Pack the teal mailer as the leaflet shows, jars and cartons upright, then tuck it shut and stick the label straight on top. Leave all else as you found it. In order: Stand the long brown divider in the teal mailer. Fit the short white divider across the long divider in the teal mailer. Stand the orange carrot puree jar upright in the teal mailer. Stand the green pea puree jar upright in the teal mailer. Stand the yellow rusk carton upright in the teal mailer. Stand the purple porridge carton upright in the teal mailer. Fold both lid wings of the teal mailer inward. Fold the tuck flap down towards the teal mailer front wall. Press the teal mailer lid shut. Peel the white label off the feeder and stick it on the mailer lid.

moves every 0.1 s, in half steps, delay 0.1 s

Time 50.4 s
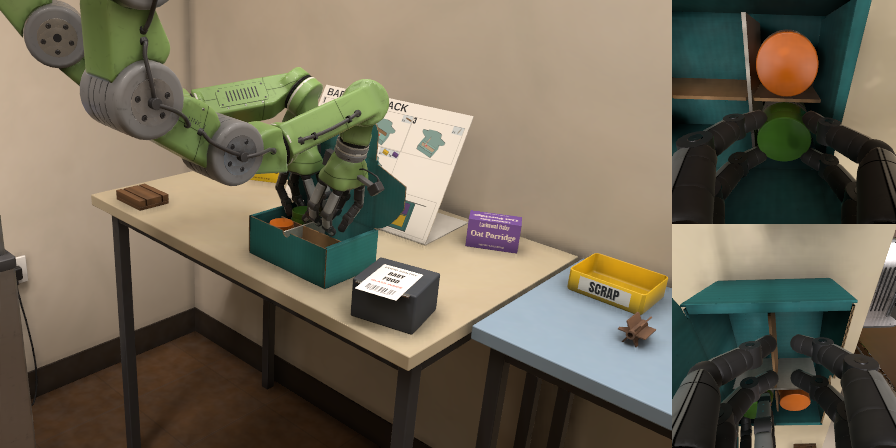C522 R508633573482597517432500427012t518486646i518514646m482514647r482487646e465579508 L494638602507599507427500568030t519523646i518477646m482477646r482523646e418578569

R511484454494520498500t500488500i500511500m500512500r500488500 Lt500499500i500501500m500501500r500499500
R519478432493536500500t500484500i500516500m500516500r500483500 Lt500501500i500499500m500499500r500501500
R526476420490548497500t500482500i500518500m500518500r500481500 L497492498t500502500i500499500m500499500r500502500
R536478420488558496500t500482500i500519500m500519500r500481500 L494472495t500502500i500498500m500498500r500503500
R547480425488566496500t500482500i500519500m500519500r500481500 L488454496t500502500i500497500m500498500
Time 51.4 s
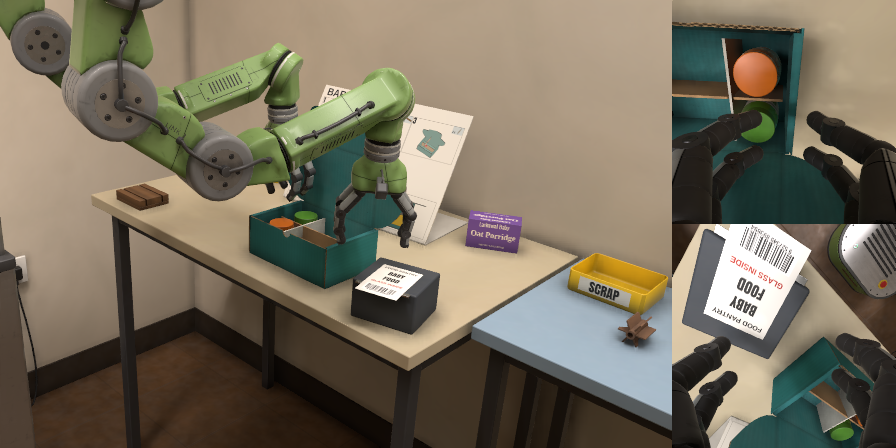C522 R530624539500599512400499508105t518439647i518560647m482560647r482440647e465580495 L480627607507599508424501565039t519528646i518472647m482472646r482527646e406584569

R529488459497524498500i500511500r500489500 L396500545496488502500
R515494479t500494500 L397502544498486503500
R505498494498504499500t500496499 L397502544498486503500
Rt500498499 L398502545498486503500
Rt500499500 L397504547498484503500
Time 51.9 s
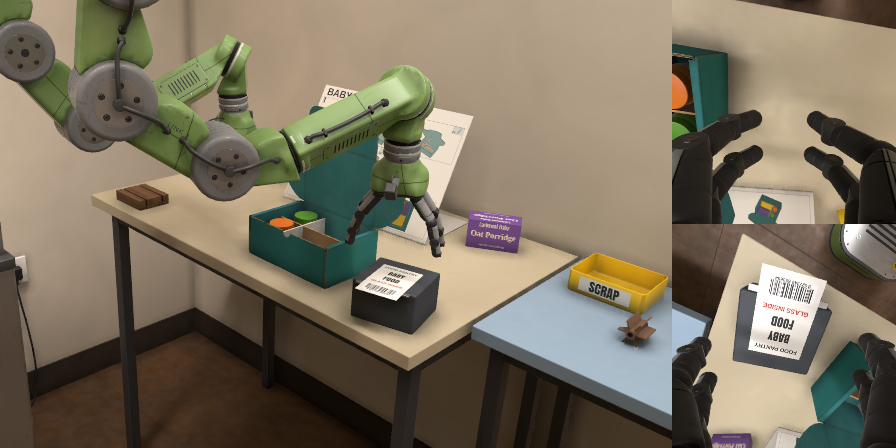C522 R536622532503599510403500524126t518426646i518574647m482574646r482426647e467580494 L453627619506600506417502556039t519528646i518472647m482472646r482528646e391590570

L399504548498484503500
L399504551496484502500
L403502553496484502500
L406502555498484503500
L408502559499484504500
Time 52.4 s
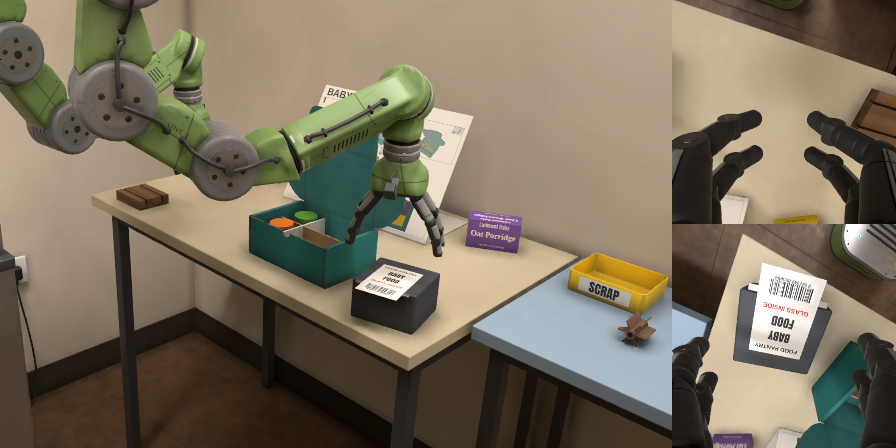C522 R536622532503600510403500524126t518426647i518574647m482574646r482426647e467580494 L426628633504600503410502543039t519528646i518472647m482472646r482528646e382590572

L411500564498486503500
L415500569498486503500
L420500573499486504500
L429498577500486503500
L438496579499488502500
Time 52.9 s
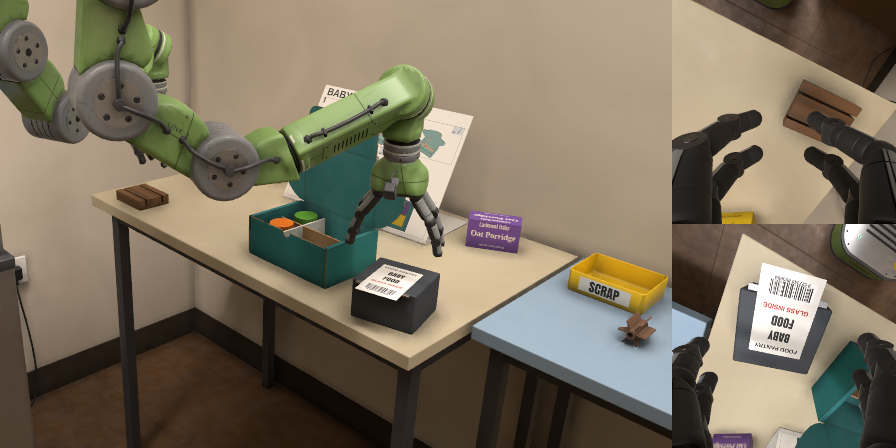C522 R536622532503600510403500524126t518426647i518574647m482574646r482426647e467580494 L404629652501600501405501531039t519528646i518472647m482472646r482528646e378587583

L452498569499490502500
L467496555
L484496533502498501500
hold
hold
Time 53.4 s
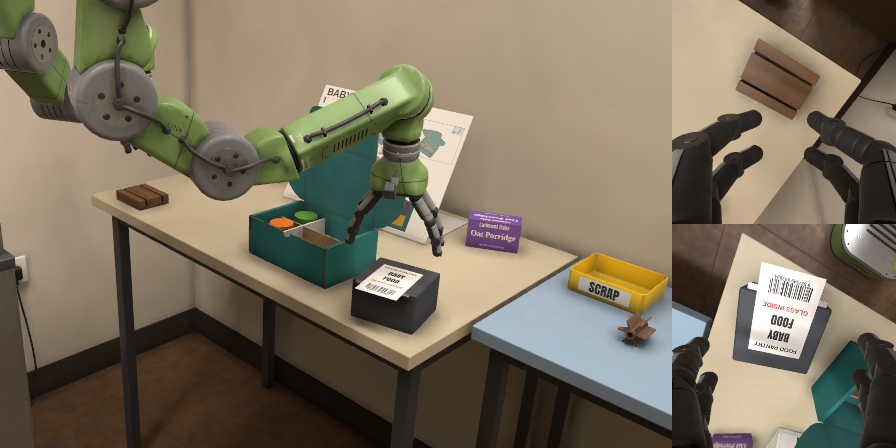C522 R536622532503600509403500524126t518426647i518574647m482574646r482426647e466580494 L395628667501600500403501525039t519528646i518472647m482472646r482528646e377582593

hold
hold
hold
R501500498 L500500497
hold
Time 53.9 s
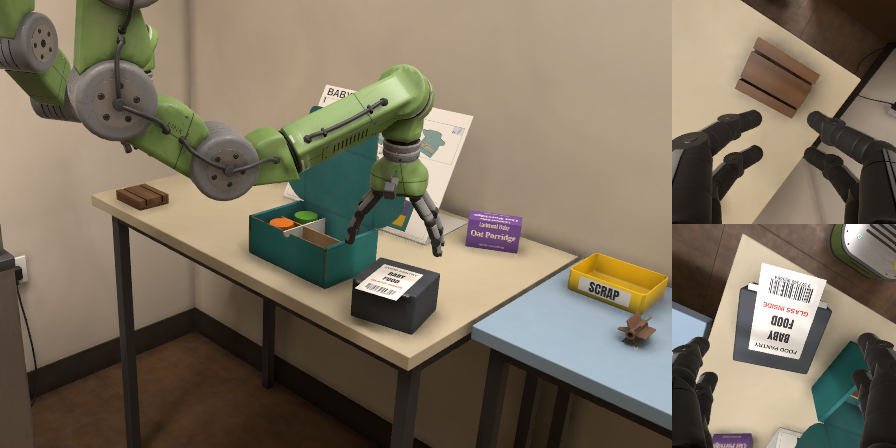C522 R536622532503600509403500524126t518426647i518574647m482574646r482426647e467580494 L395628666501600500403500525039t519528646i518472647m482472646r482528646e377583593

hold
hold
B502499500
B508498500
B516495500
B524492500
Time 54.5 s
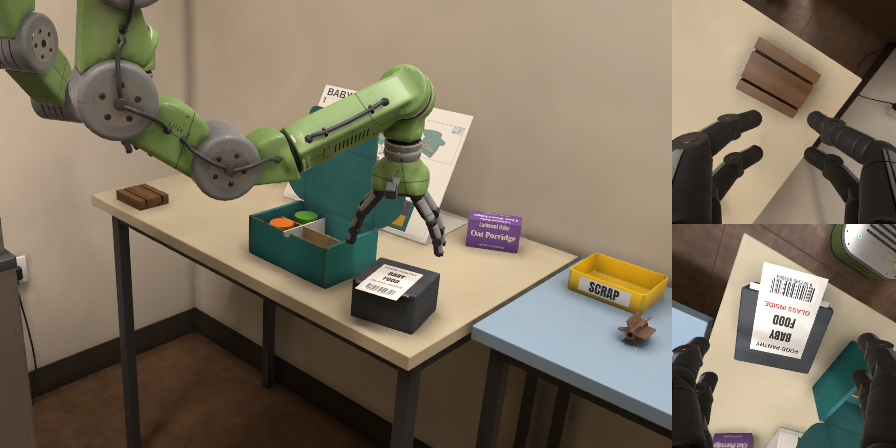C522 R537622533503599510403501524126t518426647i518574647m482574646r482426647e470580496 L396628667501600501403501525039t519528646i518472647m482472646r482528646e380583595

B532489500
B539488500
L506500499 B545486500
B549484500
B552483500
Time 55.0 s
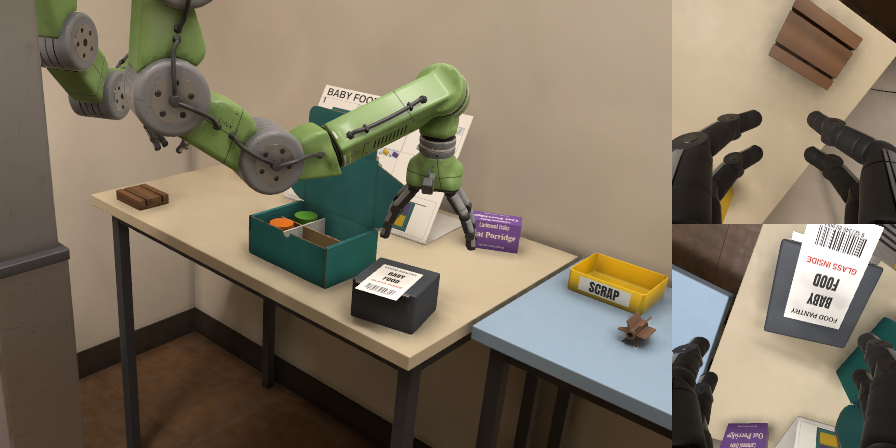C522 R556622544503600509403500524126t518426647i518574647m482574646r482426647e490580507 L415628678501600500403501525039t519528646i518472647m482472646r482528646e400583606

B553483500
B554483500
B553484500
B551484500
B547485501
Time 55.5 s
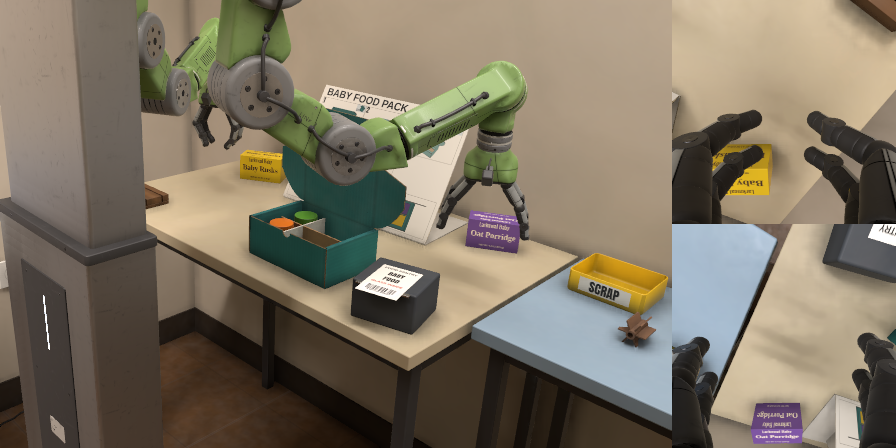C522 R583622558503600510403500524126t518426647i518574647m482574646r482426647e516580522 L442628692501600500403500525039t519528646i518472647m482472646r482528646e426583620

B541487501
B535489500
B528491499
B521493500
B512496500
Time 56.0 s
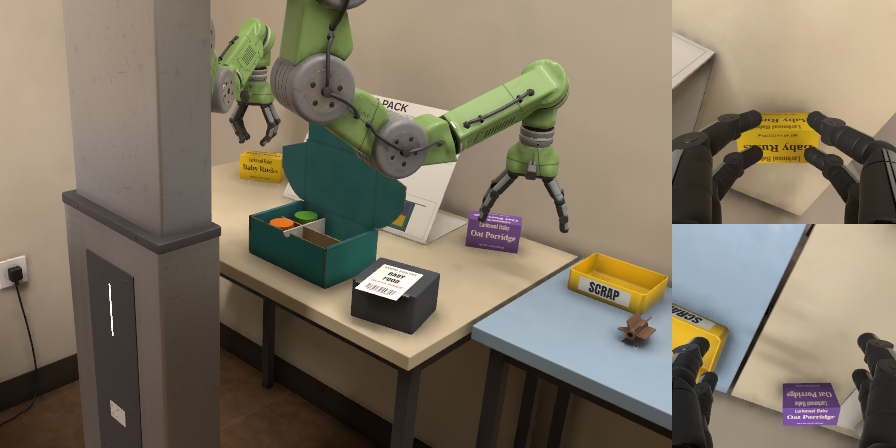C522 R601622569503600509403500524126t518426647i518574647m482574646r482426647e532580531 L460629703500600500403500525039t519528646i518472647m482472646r482528646e442583629

hold
hold
hold
hold
hold
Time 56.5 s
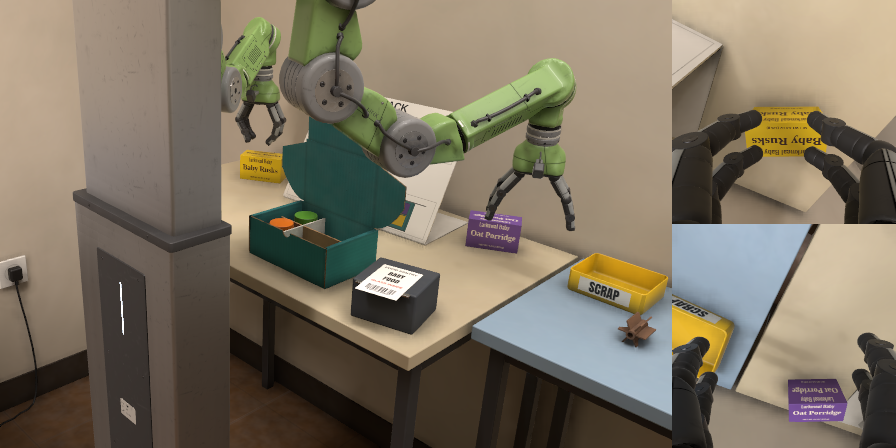C522 R602622569503599510403501524126t518426647i518574647m482574646r482426647e533580532 L461628703501600501403501525039t519528646i518472647m482472646r482528646e443583630

hold
hold
hold
hold
hold
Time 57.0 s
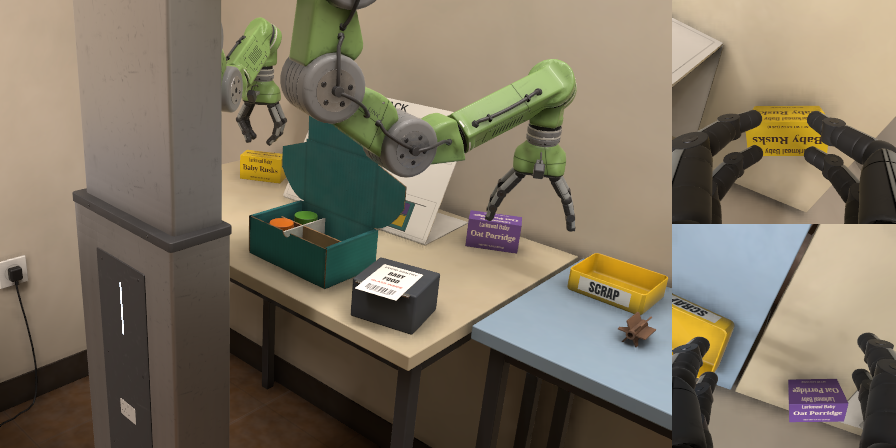C522 R602622570503600509403500524126t518426647i518574647m482574646r482426647e533580532 L462629704501600500403500525039t519528646i518472647m482472646r482528646e443583630

L498492503t500504500i500496500m500496500r500504500
L500490510500498500500t500510500i500490500m500490500r500510500
L503500520t500515500i500485500m500485500r500515500
L503514527500496500500t500517500i500482500m500482500r500518500
L503518527500496500500t500518500i500481500m500481500r500519500
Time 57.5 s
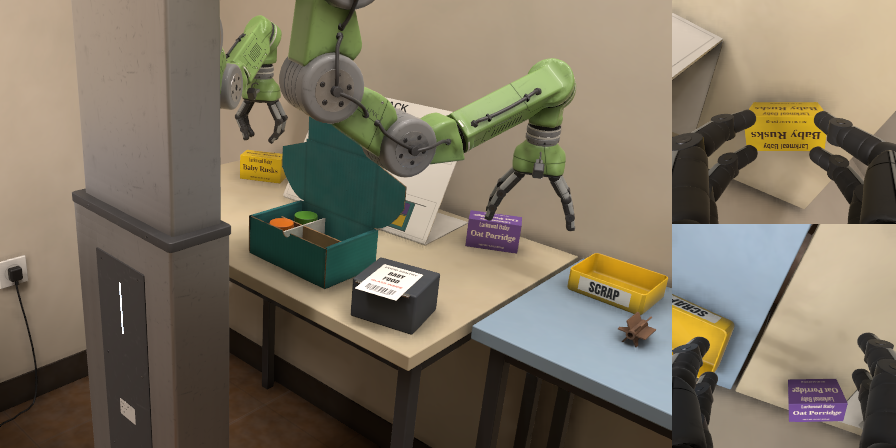C522 R602622569503600509403500524126t518426647i518574647m482574646r482426647e533580532 L462628707500600500403500524061t519539647i518462647m482462647r482538647e444581634

L502518524t500518500i500481500m500481500r500519500
L502516518502498501500t499515500i500481500m500481500r500519500
L502512511t499516500i500481499m500481499r500518499
L500506503t500513500i500484499m500484499r500516499
Lt500509501
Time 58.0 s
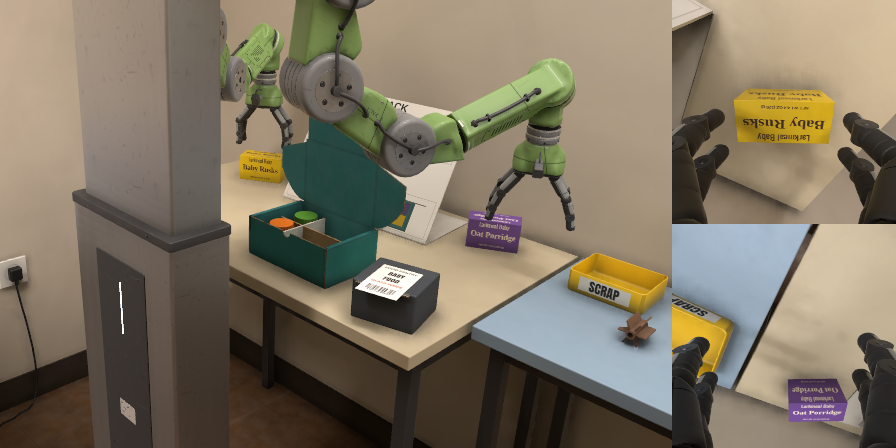C522 R602622570503600509403500524126t518426647i518574647m482574646r482426647e533580532 L463633712500600500402500521117t518566647i518433647m482433647r482567647e445579638

Lt500506500m500496500r500505500
Lt500504499
Lt500502499
R500502510 L498506499t500494499i500506500m500506500r500494500
R500510530 L498518499t500494500
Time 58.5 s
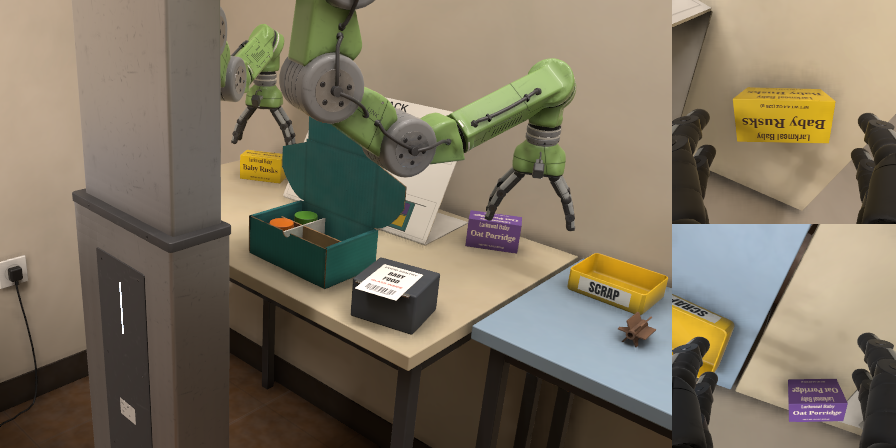C522 R602622570503600509403500524126t518426647i518574647m482574646r482426647e533580532 L462633712500600500402500521126t518574646i518426646m482426646r482574646e445579637

R498516553 L500528500t500495500i500505500m500505500r500495500
R497520569 L501534498t500496500i500505500m500505500r500495500
R492520583 L501532498i500505500m500505500r500495500
R490514589 L500524497i500505500m500505500r500495500
R488512592503500500500 L498512499t500497500i500505500m500505500r500495500
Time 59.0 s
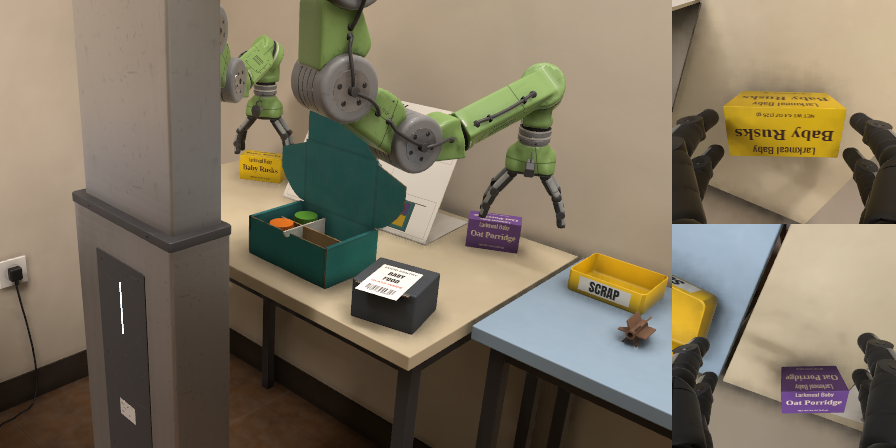C522 R601627588502600509403500524126t518426647i518574647m482574646r482426647e537580541 L463642712500600500402500521113t518565646i518436647m482436647r482564647e445579637

R488512592 Lt500497500i500505500m500505500r500495500
R488514588 L498500496t500497500i500501500m500501500r500500501
R490516582 Lt500500501i500503501m500503501r500497501
R492516566 L500494497t500496502i500508502m500509502r500490502
R494514550 L498488499t500492502i500515502m500515502r500484502
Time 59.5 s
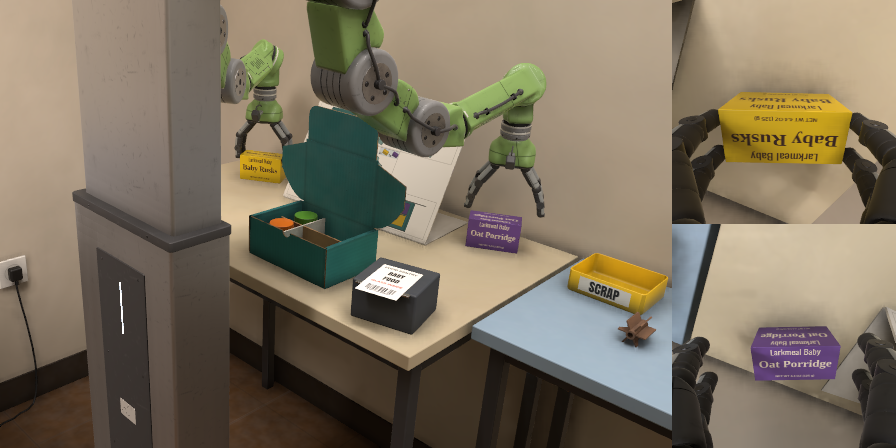C522 R599631612502600509403500524126t518426647i518574647m482574646r482426647e542576554 L463643712500600500402500521110t518564647i518438647m482438646r482563647e445580637

R496508529 L498484499t500490502i500516502m500516502r500482502
R497502510 L500488497t500491501
hold
hold
L500494497
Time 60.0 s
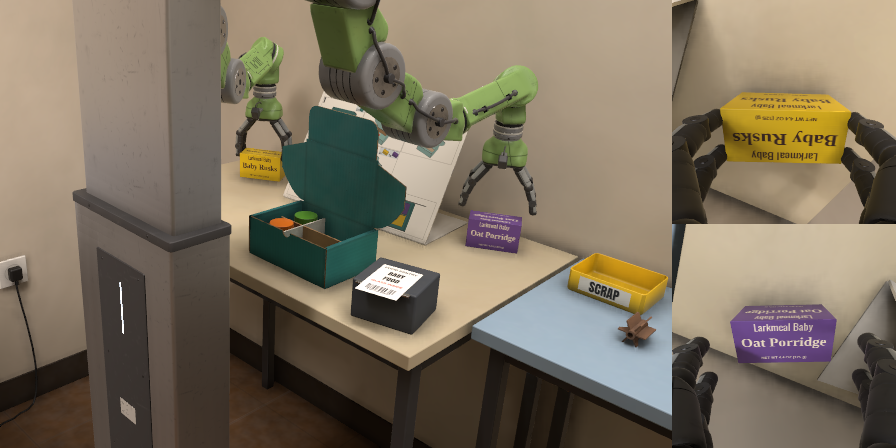C522 R598633618503599510403500524126t518426647i518574647m482574646r482426647e542575556 L462641712500600500402500521106t518562647i518440647m482440647r482562647e445580637

hold
hold
R501512496t500505500i500495500m500494501r500505500 L497474493
R501524496 L495448486500502500500
R499532494t500505500m500495500 L491428469498504499500
